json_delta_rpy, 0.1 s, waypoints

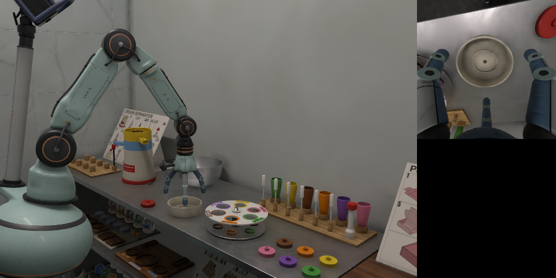R 356 -165 71, 0 1 -100, 64 77 1, 142, tips 0 -80 147, 69 40 147, -69 40 147. Base. Camera -550 -1231 567, 68 71 -20, 72 -69 1

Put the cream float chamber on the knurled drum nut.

{"arm": {"position": {"x": 0.2, "y": -2.5, "z": -1.6}, "rotation": {"roll": -0.5, "pitch": -0.3, "yaw": 0.4}, "thumb": {"thumb_x": 0.0, "thumb_y": 0.1, "thumb_z": 0.0}, "index": {"index_x": 0.1, "index_y": -0.3, "index_z": 0.2}, "middle": {"middle_x": 0.1, "middle_y": 0.0, "middle_z": 0.1}}, "base": {"forward": 0.0, "left": -0.2, "turn_left": 0.0}}
